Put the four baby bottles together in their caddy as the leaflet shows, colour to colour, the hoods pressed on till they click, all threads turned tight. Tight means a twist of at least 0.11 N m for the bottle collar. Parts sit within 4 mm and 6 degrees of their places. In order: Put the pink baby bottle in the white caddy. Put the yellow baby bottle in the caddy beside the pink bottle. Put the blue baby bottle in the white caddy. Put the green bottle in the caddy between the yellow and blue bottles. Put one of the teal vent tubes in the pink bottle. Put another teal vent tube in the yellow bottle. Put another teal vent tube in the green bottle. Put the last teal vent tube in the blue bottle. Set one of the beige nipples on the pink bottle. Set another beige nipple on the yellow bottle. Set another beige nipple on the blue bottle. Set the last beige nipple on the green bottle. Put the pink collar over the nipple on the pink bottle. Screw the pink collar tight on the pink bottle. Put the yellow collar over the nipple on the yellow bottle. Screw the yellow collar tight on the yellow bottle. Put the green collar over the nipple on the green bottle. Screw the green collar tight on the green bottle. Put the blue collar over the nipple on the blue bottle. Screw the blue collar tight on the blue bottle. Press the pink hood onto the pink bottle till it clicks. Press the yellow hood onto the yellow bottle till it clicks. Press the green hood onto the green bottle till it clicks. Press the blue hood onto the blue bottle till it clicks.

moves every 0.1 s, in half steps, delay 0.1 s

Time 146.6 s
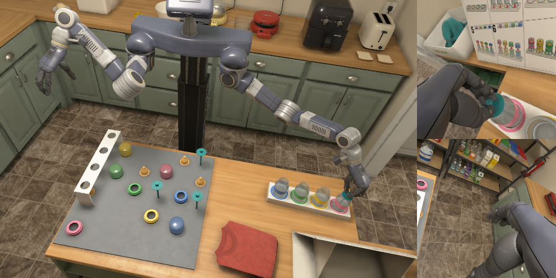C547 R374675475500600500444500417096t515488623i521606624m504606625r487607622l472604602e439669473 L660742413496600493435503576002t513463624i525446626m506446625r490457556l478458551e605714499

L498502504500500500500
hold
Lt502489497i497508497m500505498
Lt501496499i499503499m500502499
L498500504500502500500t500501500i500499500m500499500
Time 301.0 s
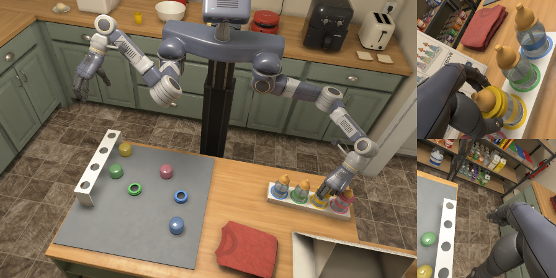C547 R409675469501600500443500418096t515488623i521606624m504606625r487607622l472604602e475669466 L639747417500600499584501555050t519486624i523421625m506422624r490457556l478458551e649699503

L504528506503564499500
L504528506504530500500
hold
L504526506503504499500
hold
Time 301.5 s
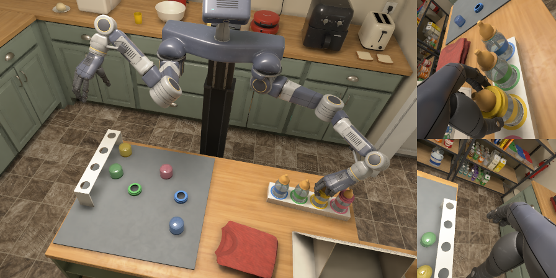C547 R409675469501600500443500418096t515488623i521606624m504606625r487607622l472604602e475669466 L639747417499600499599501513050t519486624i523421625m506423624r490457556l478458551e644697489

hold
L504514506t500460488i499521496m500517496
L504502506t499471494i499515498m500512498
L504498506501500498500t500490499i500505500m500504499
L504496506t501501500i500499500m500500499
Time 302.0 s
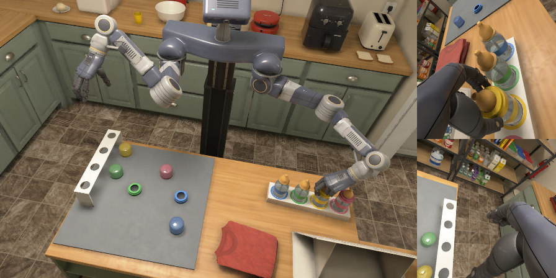C547 R410675468500600500443500418096t515488623i521606624m504606625r487607622l472604602e475669466 L639746417499600500599501512050t518486624i523420625m505422624r490457556l478458551e644696488

L502494505500498500500t501502500i500498500m500499500
L498496504500498500500t500502500i499497500m500497500
Lt500503499i499496500m500496500
L497498503t498507499i500493500m500492500r500500503l500501503
Lt497504500i501496500m501494501r500501504
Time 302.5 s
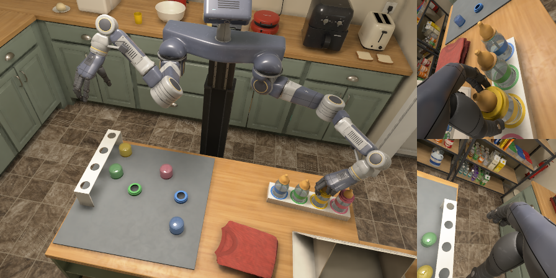C547 R410675468500600500443500418096t515488623i521606624m504606625r487607622l472604602e475669466 L639746417499600500599501513058t519490624i522416625m505419624r490457556l478458551e644696489

Li501500500m501498501r500502507l501502506
L499494502t498501500i501499500m501498500r500501504l500501503
L498476504t499501500m500498500r500500503l500500502
L497456503r500500502l500500502
L497440503r500500502
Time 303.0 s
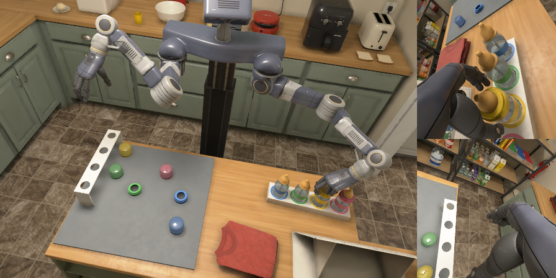C547 R410675468500600500443500418096t515488623i521606624m504606625r487607622l472604602e475669466 L639744417499600500599501513068t516495624i524412625m506412625r490459563l478460556e644695489

L492432503r500500502e500462500
L468444503500498500500l501500502
L440464506500496500500r500501501
L409478507500494500500
L387486508500492500500e508506521
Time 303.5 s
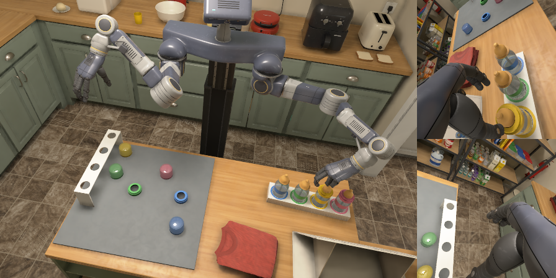C547 R410675468500600500443500418096t515488623i521606624m504606625r487607622l472604602e475669466 L633729418500600500599500514069t516496624i524411625m506411625r490459566l479461559e646689492

L375490509500490500500e505502513
L373494508500490500500e500502500
L373498508499492502500e496500489
Re500500500 L373498508499492502500e491498481
L373498508499490502500e488494473
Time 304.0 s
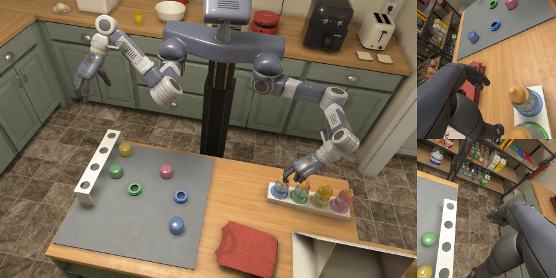C547 R410675468500600500443500418096t515488623i521606624m504606625r487607622l472604602e475669466 L600727419501600500597499522069t516496624i524411625m506411625r490460566l479461560e647689494

L373500508499490502500e483490464
L373500508499490502500e477484454
L374498506497490501500e469478447
L374498506497490501500e463476441
L374498506500490500500e455476435
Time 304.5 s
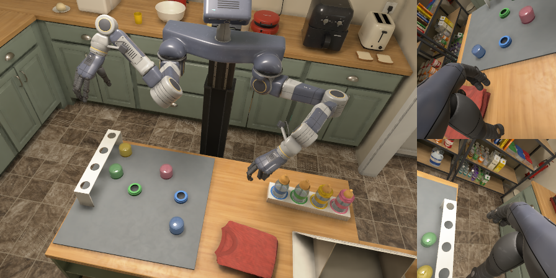C547 R410675468500600500443500418096t515488623i521606624m504606625r487607622l472604602e475669466 L565727421500600500595500531069t516496624i524411625m506411625r490460566l479461560e641685483

L376500507500488500500e445468433
L376500507499488502500e434468433
L374498506497490501500e421468431
L373498508497490501500e411466435
L376498507499488502500e406470442
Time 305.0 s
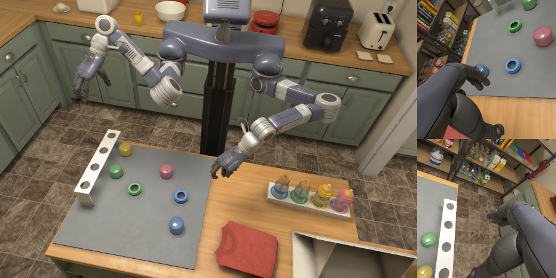C547 R410675468500600500443500418096t515488623i521606624m504606625r487607622l472604602e475669466 L530727422500600500591500541069t516496624i524411625m506411625r490460566l479461560e625676465

L377498505500488500500e392472447
L376498507498490499500e386476455
L376498507497490501500e382484464
L376496507497488501500e381494472
L377498505499490502500e379498482
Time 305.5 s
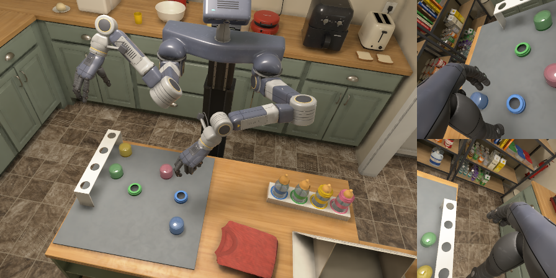C547 R410675468500600500443500418096t515488623i521606624m504606625r487607622l472604602e475669466 L496727424500600501587499549069t516496624i524411625m506411625r490460566l479461560e595669451

L379502506499490502500e378504493
L383504506497490501500e378512502
L392512506498490499500e386520510
L403524504498492499500e394528515
L417542504497492501500e408536519
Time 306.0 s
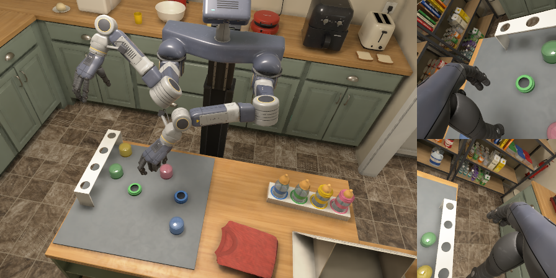C547 R409675468500600500443500418096t515488623i521606624m504606625r487607622l472604602e475669466 L462728425500600501582499557069t516496624i524411625m506411625r490460566l479461560e562670450

L429556501497492501500e419542523
L445570501499494502500e431546521
L458582501499494502500
L474590499497494501500
L487588499498494499500
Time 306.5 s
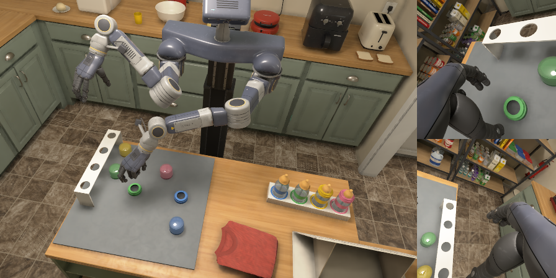C547 R409675468500600500443500418096t515488623i521606624m504606625r487607622l472604602e475669466 L443745426500600501578500562069t516496624i524411625m506411625r490460566l479461560e541681456

L498570499500494500500
L502546501
L504522500
hold
L504498502
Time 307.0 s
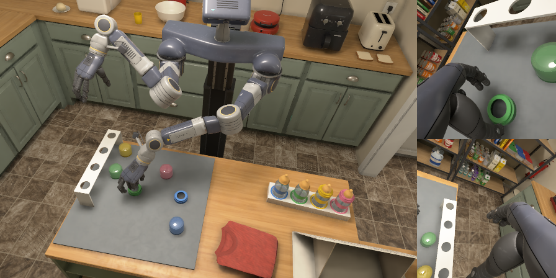C547 R409675468500600500443500418096t515488623i521606624m504606625r487607622l472604602e475669466 L440761426500600500576500565069t516496624i524411625m506411625r490460566l479461560e536691458

hold
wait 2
L505498502
L506498501
hold
L504498502
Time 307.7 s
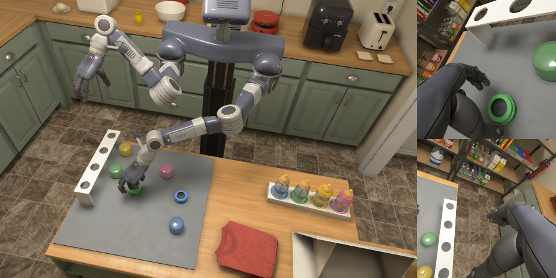C547 R409675468500600500443500418096t515488623i521606624m504606625r487607622l472604602e475669466 L441761425500600500576500565069t516496624i524411625m506411625r490460566l479461560e537691458

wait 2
L503520503e496508505
L504540506t499494500i500505500m500504500e490518507
L504542506i500506500m500505500
L504532502497500501500t500494500i500506500m500505500
L502518501t500495500i500505500m500505500
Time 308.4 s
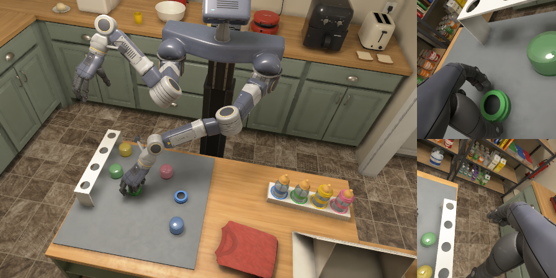C547 R409675468500600500443500418096t515488623i521606624m504606625r487607622l472604602e475669466 L441768426500600500576500565062t515491624i524416625m506414625r490460566l479461560e536694459

L502504501t500495500i500505500m500505500
Lt500501500i500501500m500505500
Lt500500501m500500501
Lt501487499i499506499m500504499r500500499l500500499
Lt502474496i499512499m500509498r500500497l500500497
L504494502t502467493i499516498m500515496
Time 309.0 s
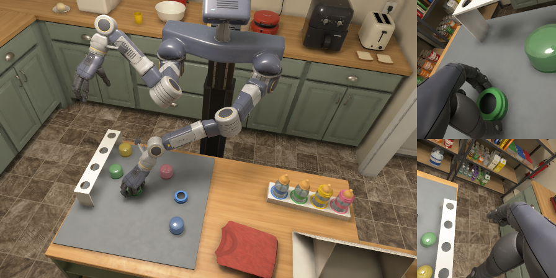C547 R409675468500600500443500418096t515488623i521606624m504606625r487607622l472604602e475669466 L441771426500600499576501565054t515488625i524420625m506420625r490460566l479461559e535696459

L505476502500496500500r500500497l501500497
L507452503500490500500t502468492i498518497m499517495r500500497
L519428502500482500500m499517496r500500497l501499498
L532414502500474500500t503468492r500500497l500500498e521432488
L555416501500468500500
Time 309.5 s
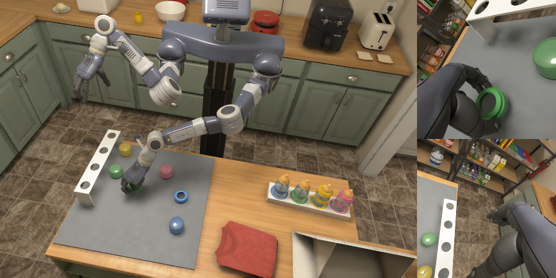C547 R409675468501600500443500418096t515488623i521606624m504606625r487607622l472604602e475669466 L443761426500600499571501571051t515486624i524421625m506420625r490460561l479460555e537689457

L574426501500466500500r500499497l500500498
L595440499500464500500e561436482
L608454499503460499500e566438486
L619470499503456499500r499499499l500499499e569446489
L627480501501452498500e571452495
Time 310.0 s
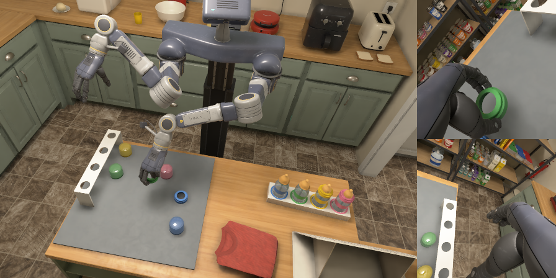C547 R409675468501600500443500418096t515488623i521606624m504606625r487607622l472604602e475669466 L464743425499600499544501590051t515486624i524421625m506420625r491459557l479460552e552669453

L630484500501450498500e572462497
L631486498503450499500t502468492r500498499l500499499e576484493
L631486498503450499500e581500491
L630486500501448498500e580510493
L628488499501448498500e578510498
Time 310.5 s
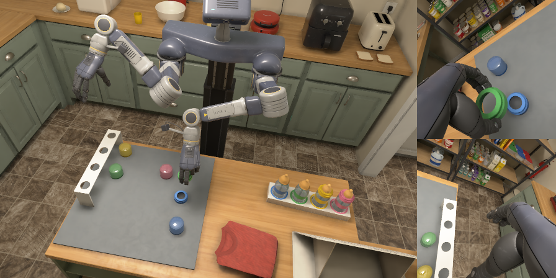C547 R409675468501600500443500418096t515488623i521606624m504606625r487607622l472604602e475669466 L499738425499600499498501600051t515486624i524421625m506420625r490457556l478458551e574661451

L628488499501448498500e581514502
L630486500501448498500e579506510
L630486500502446501500e577492520
L628486499502446501500e581508519
L628486499501448498500e586530519
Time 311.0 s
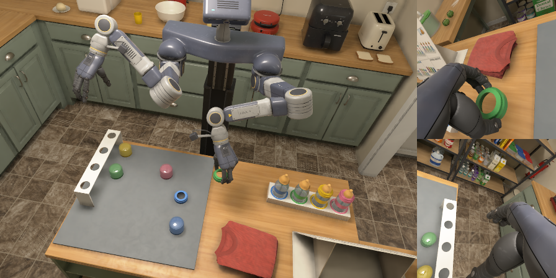C547 R410675468500600500443500418096t515488623i521606624m504606625r487607622l472604602e475669466 L534735424499600499451500587051t515486624i524421625m506420625r490457556l478458551e596662454

L628488499503450499500e586544524
L628488499503450499500e585548530
L628488499501450498500e580544536
L627488501500452500500e572534544
L627486501500452500500e569522551
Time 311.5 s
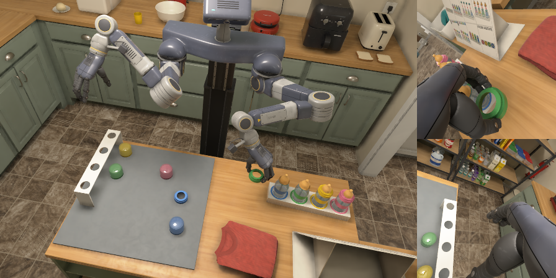C547 R410675468500600500443500418096t515488623i521606624m504606625r487607622l472604602e475669466 L573731423499600500414500550051t515486624i524421625m506420625r490457556l478458551e624674465

L628486499501454498500e560520552
L625488500501458498500e553514553
L622490498501460498500e543502550
L608494499500464500500e531496543
L590500501498472499500e523488537
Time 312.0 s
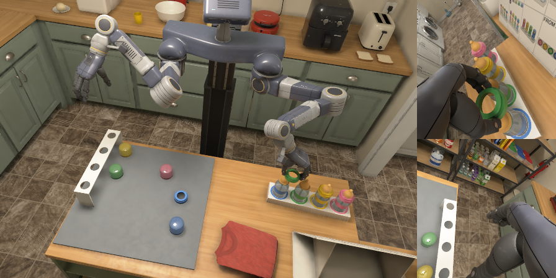C547 R410675468500600500443500418096t515488623i521606624m504606625r487607622l472604602e475669466 L604728423499600500401499515051t515486624i524421625m506420625r490457556l478458551e636676477

L558508502499484497500e512492521
L528514502501492498500
L508510501
L499502502498498499500
hold
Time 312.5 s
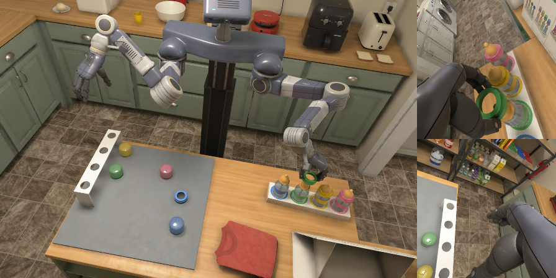C547 R410675468500600500443500418096t515488623i521606624m504606625r487607622l472604602e475669466 L619730422500600500400500500051t515486624i524421625m506420625r490457556l478458551e640675483

L498498504
hold
hold
L497498503
L495498502
hold
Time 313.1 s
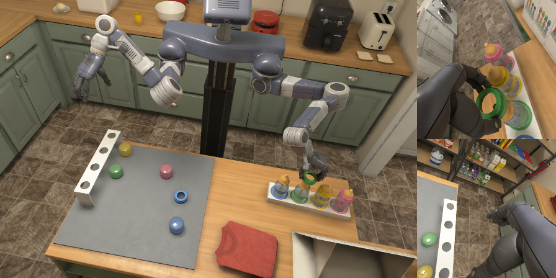C547 R410675468500600500443500418096t515488623i521606624m504606625r487607622l472604602e475669466 L618730422500600499400500499051t515486624i524421625m506420625r490457556l478458551e640676483

hold
Lt501468492m501516496
hold
L501508503501500503500e500500500
L501526503500500509500e505496509
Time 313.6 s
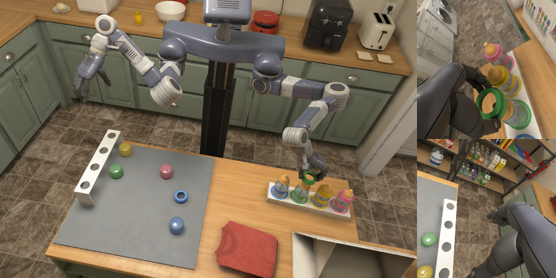C547 R410675468500600500443500418096t515488623i521606624m504606625r487607622l472604602e475669466 L618731422499600499400499499051t514486624i524421625m507420625r490457556l478458551e640676483

L503538503500500515500e507494514
L507542503500500520500e508492517
L507536503500500520500e511504518
L505526502500500520500e513512519
L501516503500500515500
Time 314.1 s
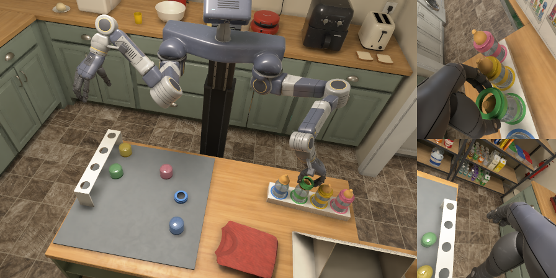C547 R410675468500600500443500418096t515488623i521606624m504606625r487607622l472604602e475669466 L619740422486599500401486499051t514486624i524421625m507420625r490457556l478458551e642675487

L495506502
L490502502500500496500t504468492m499516496
L488500501499502482500
L490500502500502476500
L494502504501500474500
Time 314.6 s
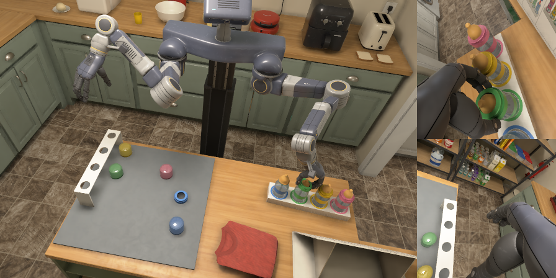C547 R410675468500600500443500418096t515488623i521606624m504606625r487607622l472604602e475669466 L618743422487599500401487500051t514486624i524421625m506420625r490457556l478458551e641675485

L497502503500500480500
L497502503499500488500
hold
hold
hold
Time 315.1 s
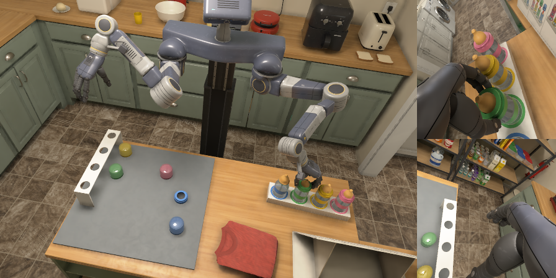C547 R410675468500600500443500418096t515488623i521606624m504606625r487607622l472604602e475669466 L617743422500600500400500500051t515486624i524421625m506420625r490457556l478458551e639675481

L499510502
L499518502500504500500t503470493i498517498m500515497
L498516504500528500500e506498511
L499514502502556501500e517486534
L499516502502580501500t503471493i498516497e530486560
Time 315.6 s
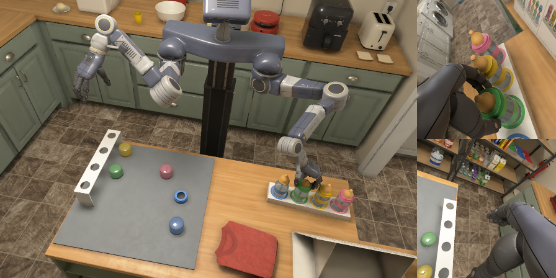C547 R409675469500600500443500418096t515488623i521606624m504606625r487607622l472604602e475669466 L618744422501600499400501508051t515486624i524421625m507420625r490457556l478458551e640675482

L501516503501596503500t503471494m499514497e535488582
L500516504503602503500i498515498e536494595
L498516504502602501500e532504598
L498514504502592501500e523506585
L498516505501582503500e510498564
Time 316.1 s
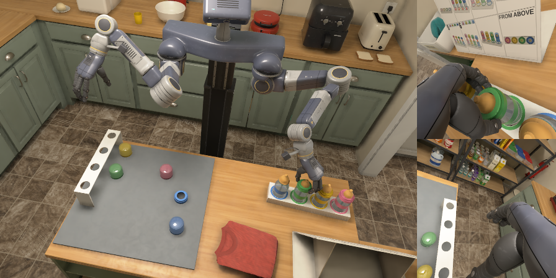C547 R409675469500600500443500418096t515488623i521606624m504606625r487607622l472604602e475669466 L618744422500600500441500581051t515487624i524421625m506421625r490457556l478458551e648670504

L500516504501574503500e506500549
L499516506502566501500e504498535
L500516504502560501500e502502519
L502514505502560501500e508526517
L502516505502562501500e515562516
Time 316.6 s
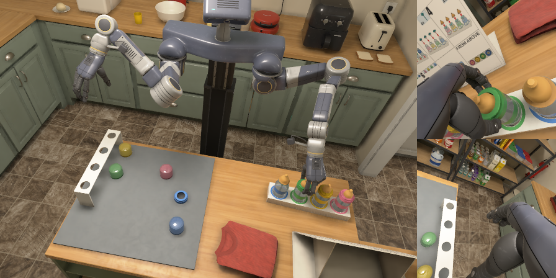C547 R410675469500600500443500418096t515488623i521606624m504606625r487607622l472604602e475669466 L617744422501600500505500600051t515487624i524421625m505421625r490457556l478458551e649668516

L500514504501564503500e516584509
L500514504501566503500e511584496
L500516504502578501500e504578471
L500516504503592499500e496566446
L500516504503602499500e488548420
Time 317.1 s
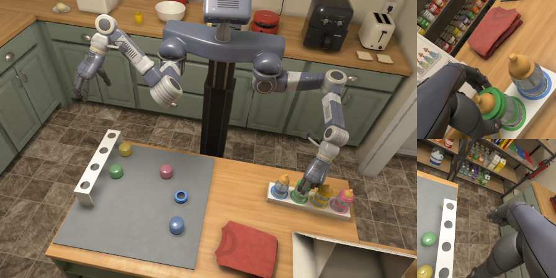C547 R410675469500600500443500418096t515488623i521606624m504606625r487607622l472604602e475669466 L618744422500600499563501578051t515487624i524421625m505421625r490457556l478458551e652686516

L501514503502604501500e481528408
L501514503502604501500e472512402
L500514504501604498500e464504396
L500514504501596498500e460498405
L501514503503580499500t501472495i499514498m501512497e460494423
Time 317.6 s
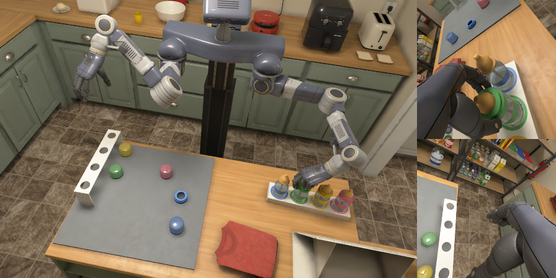C547 R410675468500600500443500418096t515488623i521606624m504606625r487607622l472604602e475669466 L617745422500600499600500493051t516487624i524421625m505421625r490457556l478458551e646692493

L501508503503552499500t501486498i500507499m500506499
L501498503t501500500i500499500m499500500
L501496503t500501500i499498500m499498500
Lt500502500i499497500m500497500
Lt500503500i500497500m500497500
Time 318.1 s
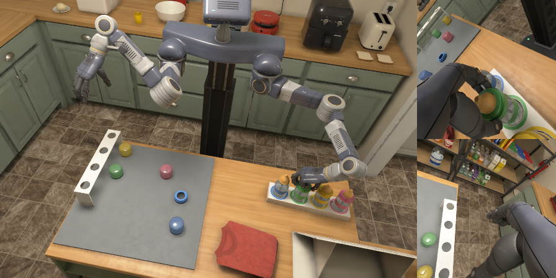C547 R410675468500600500443500418096t515488623i521606624m504606625r487607622l472604602e475669466 L618744422500600500589500455055t516489624i524419625m505420625r490457556l478458551e641690482

Lt500506500i500494500m501494500r500501502l500501502
Lt500504500i500496500m501496500r500501504l501502503
Li500498500r500503505l501502505
Lt499499500r500501506l500501503
hold
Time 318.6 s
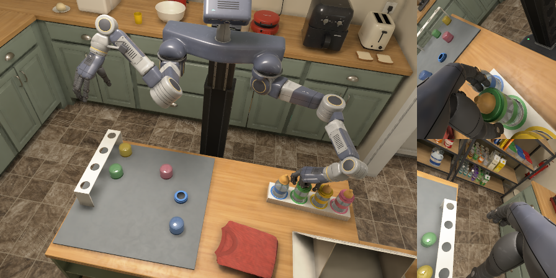C547 R410675468500600500443500418096t515488623i521606624m504606625r487607622l472604602e475669466 L618744422500600500589500455065t516494624i523414625m506414625r490459560l479460554e641690482

Lr500499503l500500502e497518497
Lr500500502e496528498
L498498504500488500500
L499498502500462500500r500501501l501500502
L498498504498436499500
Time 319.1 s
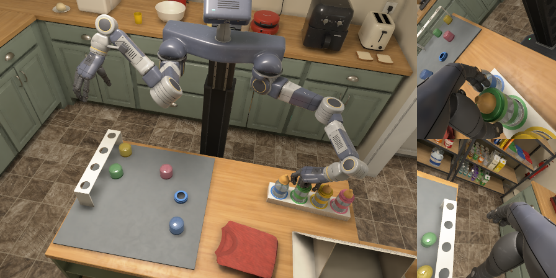C547 R410675468500600500443500418096t515488623i521606624m504606625r487607622l472604602e475669466 L618744422500600500591500458064t515493624i523414625m506414625r490459565l478461558e641694483

L498498504498416499500r500500501
L498498504500404500500
L498498504500398500500
L497498501498398499500
L497498501497398501500e514500581
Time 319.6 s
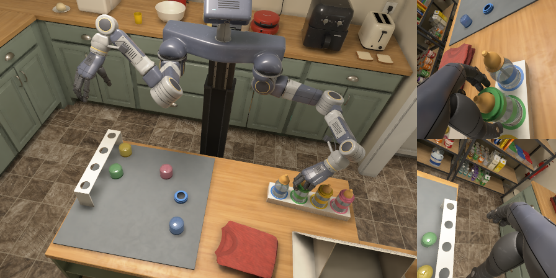C547 R410675468500600500443500418096t515488623i521606624m504606625r487607622l472604602e475669466 L618744423501600501593499536064t515493624i523414625m506414625r490460566l479461559e649700504

L497498503497402501500
L498498504497412501500
L498498504500420500500e506458529
L497500503500422500500e503476508
L497500501500422500500e497530492
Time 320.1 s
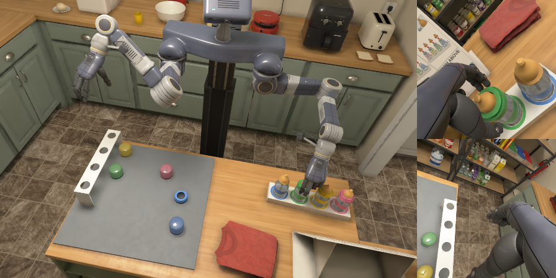C547 R410675468500600500443500418096t515488623i521606624m504606625r487607622l472604602e475669466 L618744423500600500532500595064t515493624i523414625m506414625r490460566l479461559e652695521

L497498501500420500500e493550473
L500498500500414500500
L499498502500408500500
L499498502501404498500
L499498502501400498500e477496395
